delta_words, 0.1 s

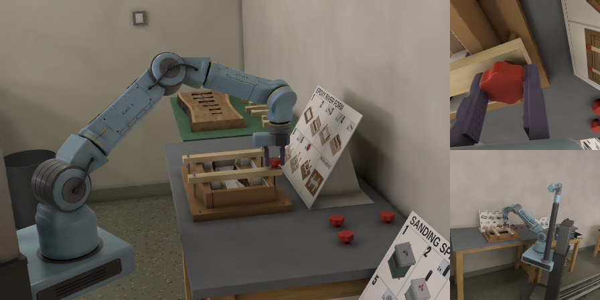R 135 580 1664, 0 100 -1, 100 0 0, 32. Base. Camera 693, -1 31 95, 100 5 0

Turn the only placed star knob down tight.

R left 3 near 7 cw 27 close 32 B500500500
